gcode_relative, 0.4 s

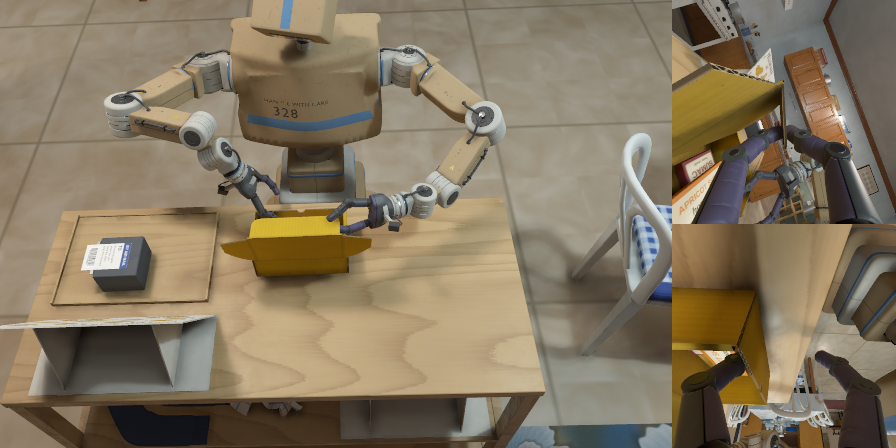R 368 -92 903, 0 50 -87, -100 -1 0, 72, tips 0 -44 146, 0 44 146. L 533 70 1046, 34 -93 16, -30 6 95, 0, tips 0 7 145, 0 -6 145. Base. Camera 1354 117 2163, -59 -3 -81, 1 100 -4

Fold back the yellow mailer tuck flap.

T1 G91 G1 X0.3 Y0.0 Z-0.1 A0.0 B0.0 C0.0 S71.0
T2 G91 G1 X-4.4 Y-0.6 Z7.9 A-1.5 B5.0 C-0.4 S0.0
